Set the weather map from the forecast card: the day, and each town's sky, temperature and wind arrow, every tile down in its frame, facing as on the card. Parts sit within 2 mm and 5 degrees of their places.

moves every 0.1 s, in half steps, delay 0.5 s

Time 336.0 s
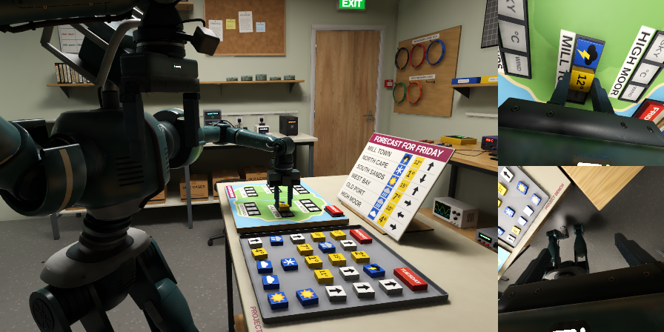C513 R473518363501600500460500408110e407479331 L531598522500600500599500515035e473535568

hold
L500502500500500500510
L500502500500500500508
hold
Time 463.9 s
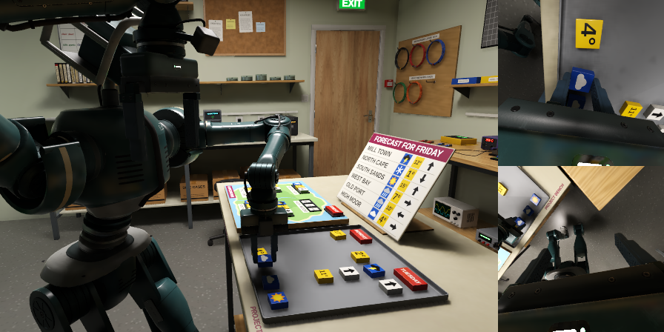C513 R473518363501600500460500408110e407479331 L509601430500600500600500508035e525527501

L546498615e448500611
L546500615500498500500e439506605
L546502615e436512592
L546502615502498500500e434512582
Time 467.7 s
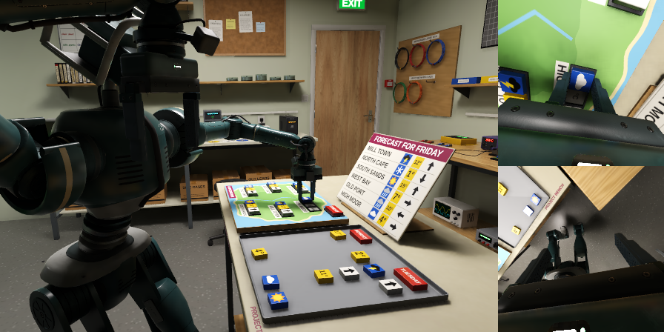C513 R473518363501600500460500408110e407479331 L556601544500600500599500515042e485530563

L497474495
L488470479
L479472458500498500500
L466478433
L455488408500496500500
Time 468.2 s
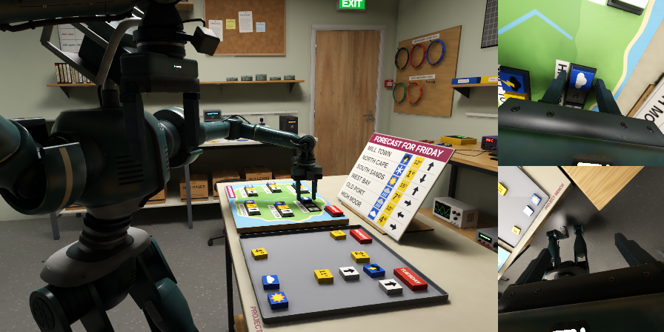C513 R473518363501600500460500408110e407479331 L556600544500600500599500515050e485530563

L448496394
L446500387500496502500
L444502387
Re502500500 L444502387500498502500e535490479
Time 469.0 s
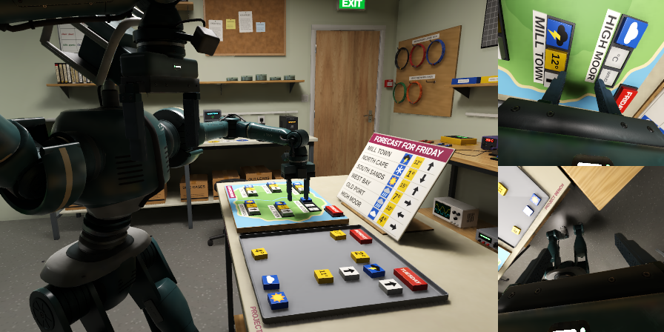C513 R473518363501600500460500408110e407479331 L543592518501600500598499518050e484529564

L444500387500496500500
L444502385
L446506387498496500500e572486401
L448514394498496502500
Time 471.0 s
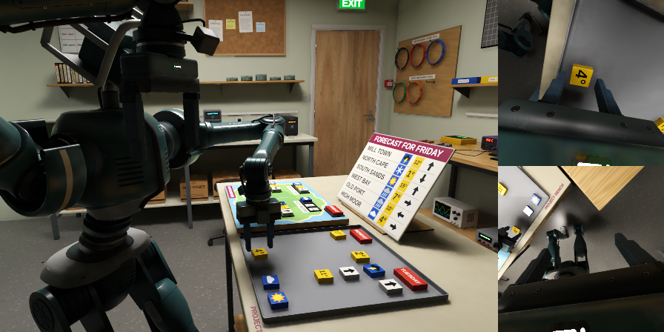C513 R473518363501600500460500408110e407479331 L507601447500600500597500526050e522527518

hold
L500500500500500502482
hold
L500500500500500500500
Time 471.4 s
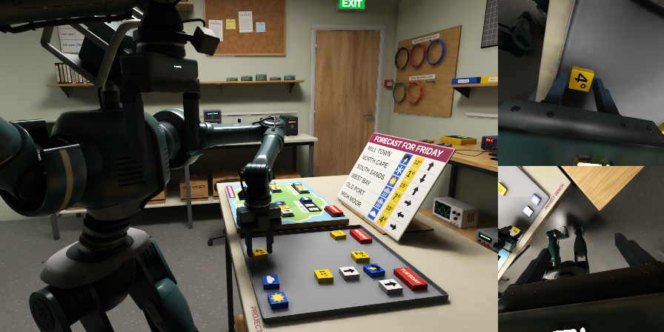C513 R473518363501600500460500408110e407479331 L507604447500600500596500526045e522529518

hold
hold
hold
hold
hold
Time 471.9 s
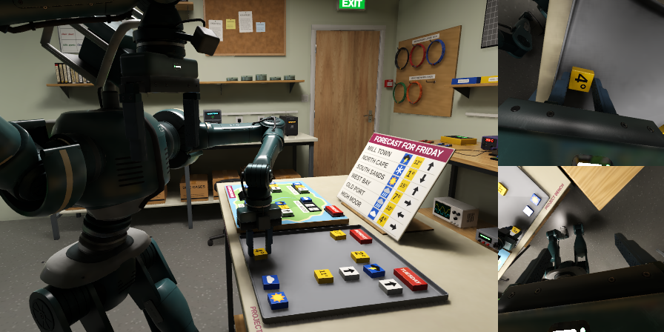C513 R473518363501600500460500408110e407479331 L507605447499600500596501526036e522529518

L500490500
L500478500
L502466502
L504458509e495474515
L516456528e486472536
L528462549500502500500
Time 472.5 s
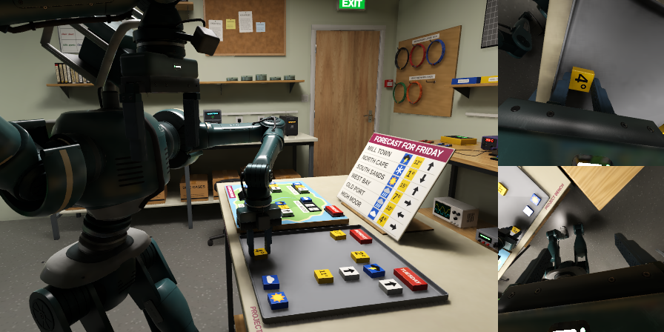C513 R473518363501600500460500408110e407479331 L507604447500600500596500526035e522529518

L542476575500504500500
L556486597500504500500
L562496608502504500500
L563500611502504500500
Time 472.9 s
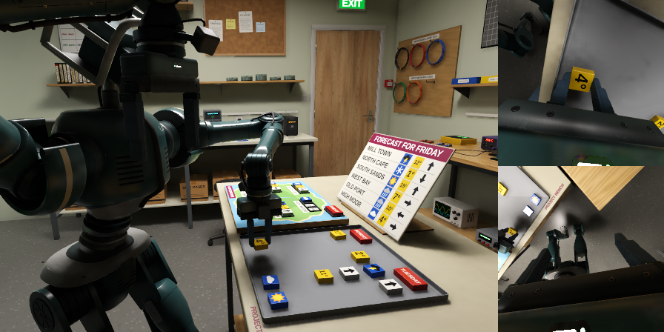C513 R473518363501600500460500408110e407479331 L508597448500600500596500526035e521525520

L565500611500504500500
L565500613500504500500
L563500613500504498500
L563500611500506498500
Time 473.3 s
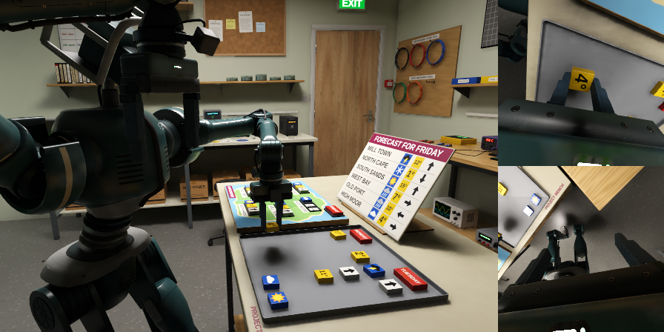C513 R473518363501600500460500408110e407479331 L516592463500600500597500524035e513524537

L565500611502506500500
L565500611502504500500
L564500609500504498500
L560502606500504498500
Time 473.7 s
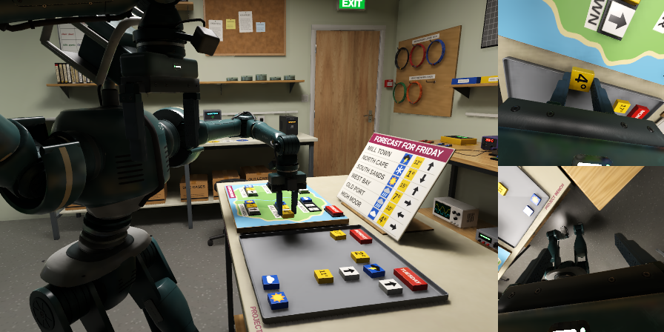C513 R473518363501600500460500408110e407479331 L530592487499600499598501522035e498527554

L553506592500504498500
L543512571502504500500
L527516543
L514516520500502498500
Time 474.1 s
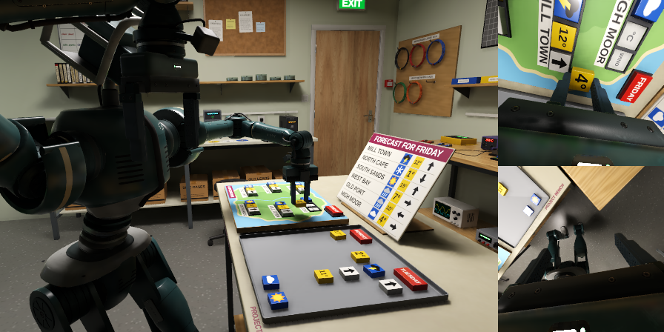C513 R473518363501600500460500408110e407479331 L546592514499600500598501518035e489528561

L505514507
L502510502
hold
hold
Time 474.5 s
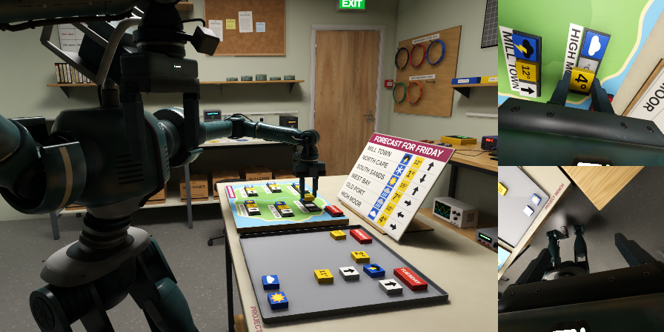C513 R473518363501600500460500408110e407479331 L556594532499600500599501516035e488529561

L500500498
hold
hold
L500504500
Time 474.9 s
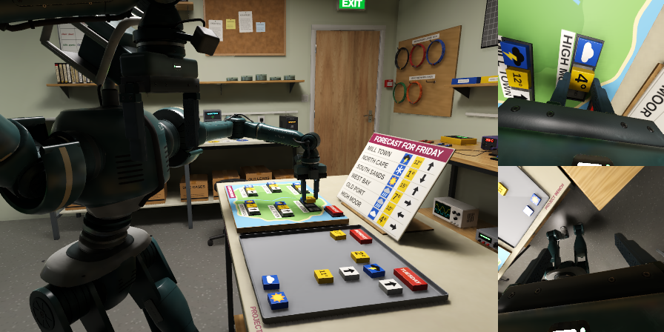C513 R473518363501600500460500408110e407479331 L557597534500600500599500515035e488529561

L500510500
L500514500
L500514500
L500512500
L500510500
L500506498
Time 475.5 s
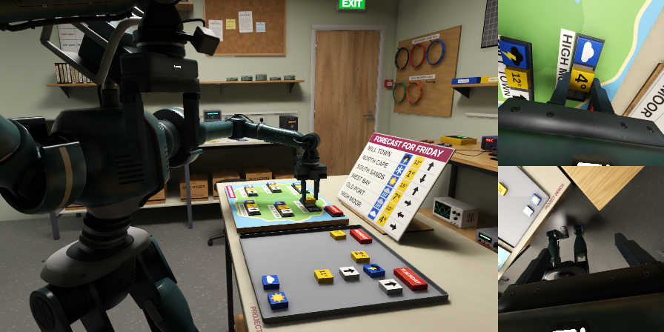C513 R473518363501600500460500408110e407479331 L558597534500600500599500515035e489529561

hold
L500502500
hold
L500502500500500500510
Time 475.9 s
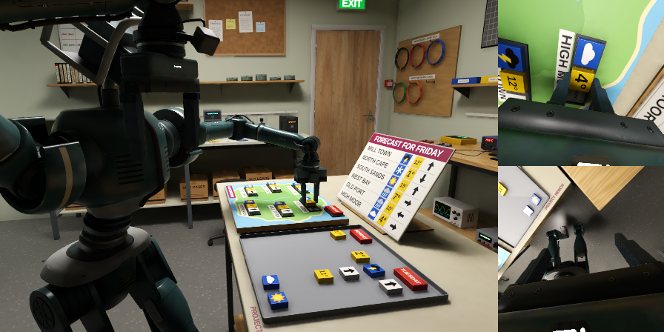C513 R473518363501600500460500408110e407479331 L558600534500600500599500515035e489529561

L500502500500500500508
hold
hold
L500498500500500500507
L500492500
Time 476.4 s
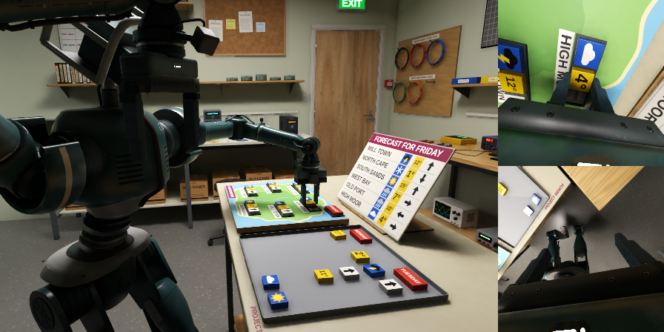C513 R473518363501600500460500408110e407479331 L558600533500600500599500515036e489530561

L500486500
L501476496500498500500
L501470486500494500500
L503470462500486500500
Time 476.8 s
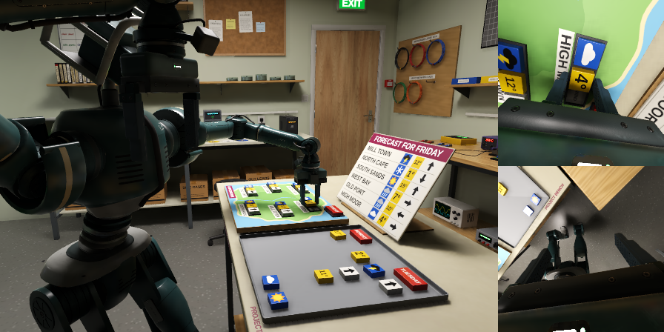C513 R473518363501600500460500408110e407479331 L558601533500600500599500515043e489530561

L502476437500476500500
L503484406500464500500
L502492384500454502500
L502498373500450502500
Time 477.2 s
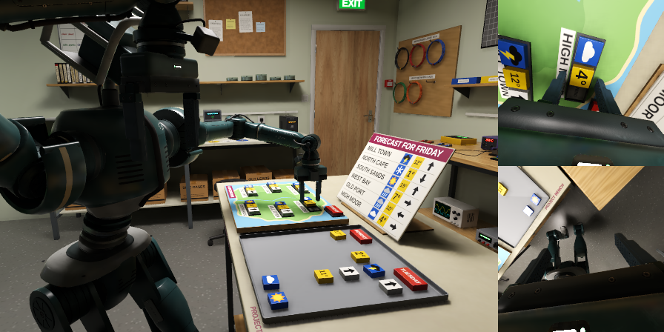C513 R473518363501600500460500408110e407479331 L558597533500600500599500516050e489529561

Re498500500 L505500370500450500500e562492444
L505500370500450500500e564490433
L503498369500448500500
L502500371500448500500
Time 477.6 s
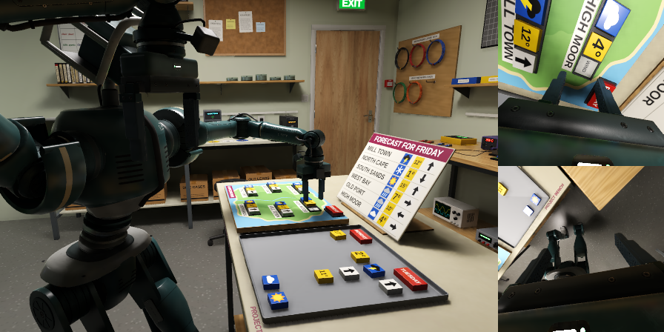C513 R473518363501600500460500408110e407479331 L558593520500600500595500533050e493529558

L505500370498448500500
L505500370498448500500
L503500369500448500500
L503500369500450500500e537494390
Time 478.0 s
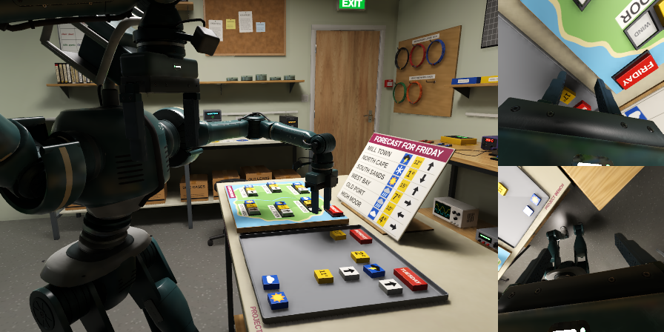C513 R473518363501600500460500408110e407479331 L559592489500600501573500568050e507527545

L503502369498450500500
L504510374498450498500
L502520384500454500500
L503524406500464500500
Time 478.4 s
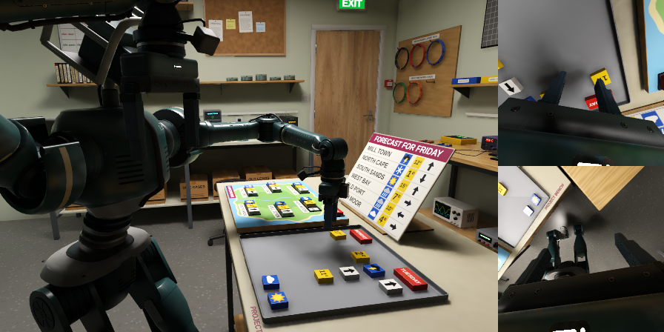C513 R473518363501600500460500408110e407479331 L559592461499600500542500591050e519527526

L503526433498474500500
L502522466498484498500
L501516488
L500508498
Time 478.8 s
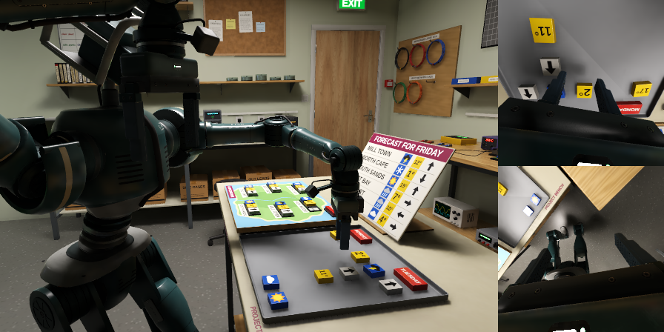C513 R473518363501600499460500408110e407479331 L559594433500600500507500600050e525528502

L502504500500500500500
hold
L500500500
hold
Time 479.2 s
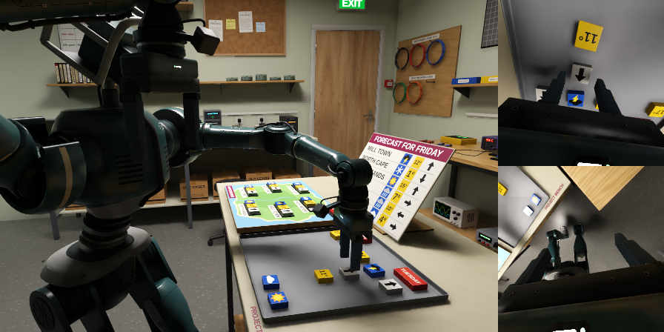C513 R473518363501600500460500408110e407479331 L560599421500600500490500599050e525531486

L498506500
L498514500500498500500
L500520502
L500520500500498500495
L500518500
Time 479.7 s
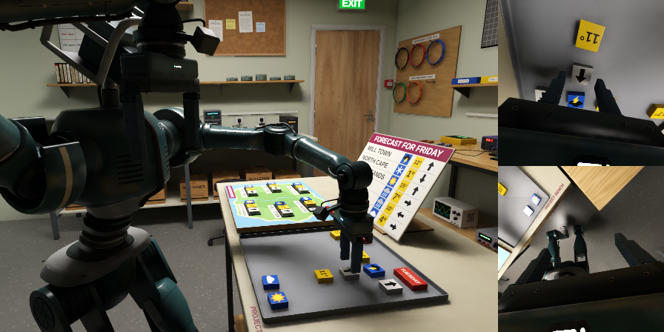C513 R473518363501600500460500408110e407479331 L560600421500600500489500599050e524532486

L500514500
hold
hold
L500498500500500500482
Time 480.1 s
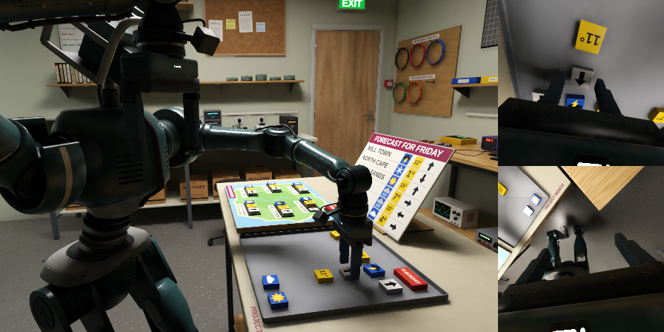C513 R473518363501600500460500408110e407479331 L560602421500600500489500599050e524533486

hold
L500500500
hold
hold
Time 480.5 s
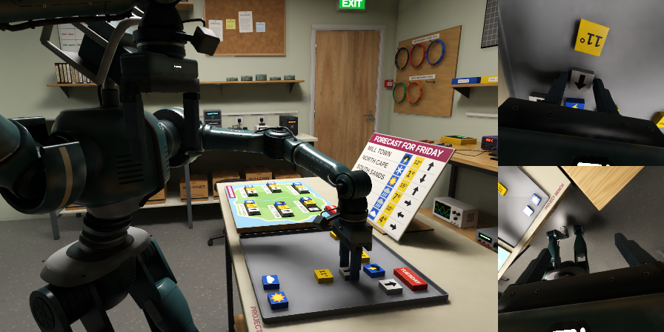C513 R473518363501600500460500408110e407479331 L560605421500600500488500599045e524534485

hold
L500490500
L500480500
L499466504
L500458510500504500500
L499454533500514500500
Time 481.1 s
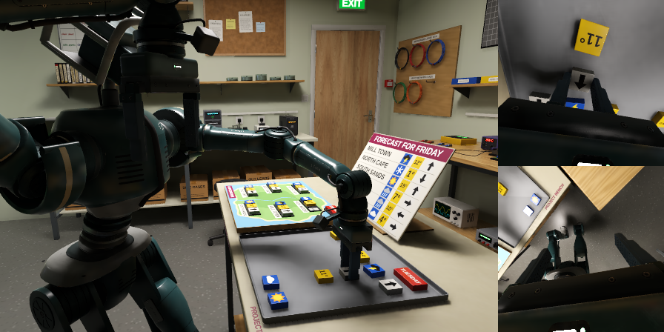C513 R473518363501600500460500408110e407479331 L560605421500600500488500599035e524534485

L499458559500526500500
L500472590500538500500
L499486613500548500500
L498494627500554500500
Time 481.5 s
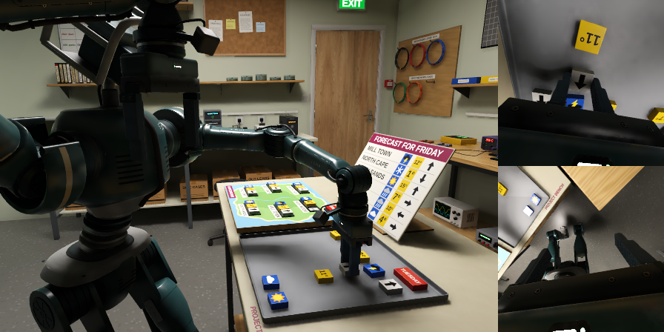C513 R473518363501600500460500408110e407479331 L560602421500600500488500599035e524532486

L499498631502556502500
L499500631502558502500
L497502631502558500500
L497500631500556500500e452496594
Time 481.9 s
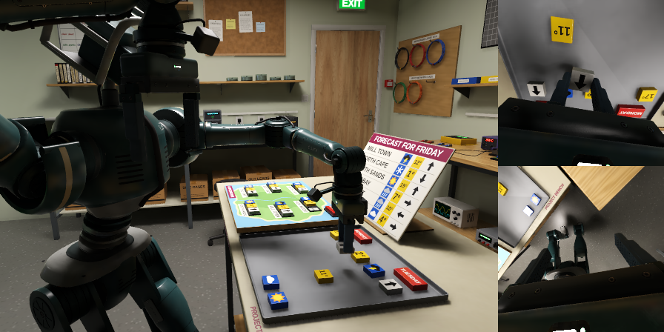C513 R473518363501600500460500408110e407479331 L560593433500600500506500600035e525528499

L499500631500556500500e445492588
L499500631500558500500
L499502631502558500500
L499502631502558500500
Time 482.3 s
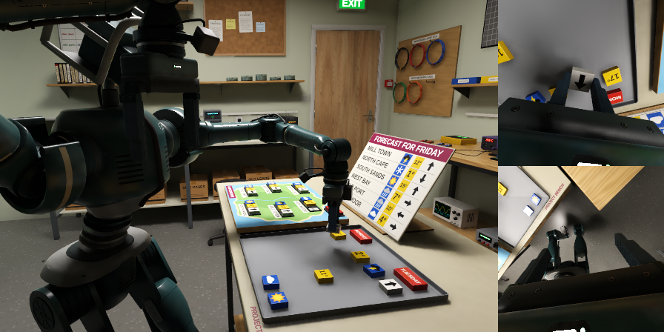C513 R473518363501600500460500408110e407479331 L560592461500600500546500589035e520527524

L498504627500556500500
L498506608500548500500
L499512584502538500500
L500516553502524500500
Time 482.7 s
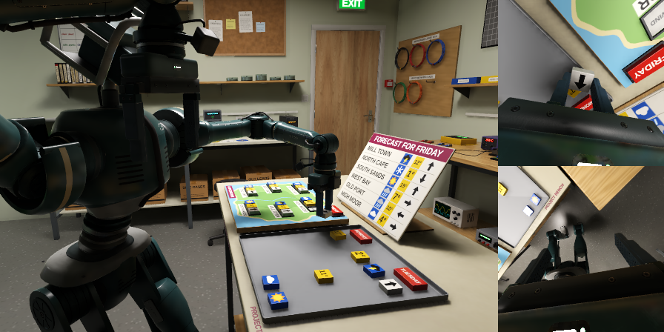C513 R473518363501600500460500408110e407479331 L559592489500600499578500562035e508527544

L500516527500512500500
L500514508
L500510500500502498500
hold
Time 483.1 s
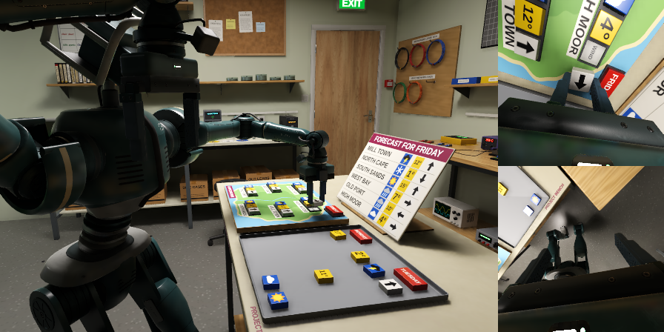C513 R473518364501600500460500408110e407479331 L559593516500600499596500527035e496528556

L500500500500500500500
L500500500
hold
hold
